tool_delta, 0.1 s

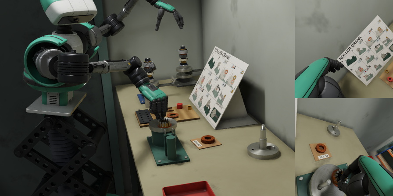R 4 536 1351, 2 100 -2, 77 -3 -64, 0, tips 15 38 124, 16 56 126, 7 44 68, -10 41 60, -21 40 54. L 82 276 1859, 0 100 -1, -99 0 11, 96, tips 15 12 123, 21 -106 124, 4 -106 125, -13 -107 122, -28 -104 102. Base. Camera 660, -3 32 95, 100 8 0

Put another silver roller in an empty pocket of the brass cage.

R500500504t500505499i501495498m500500500r500500499l500500499 L500500500 B500500500
